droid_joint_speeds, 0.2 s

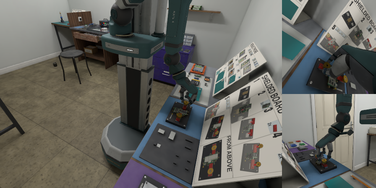R joints -77 47 130 -35 0, 144 436 53, 1 1 -100, 22 98 1, 10, tips 15 30 124, 15 65 125, 7 45 62. Torso joints 768. Base. Camera 742 462 483, -73 -35 -58, -46 89 4

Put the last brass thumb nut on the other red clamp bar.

[0.00, 0.02, -0.01, -0.01, 0.00, 1.00, 0.000, 0.000, 0.000, 0.000, 0.000, 0.000, 0.000, 0.000, 0.000, 0.000, 0.000, 0.000, 0.00]
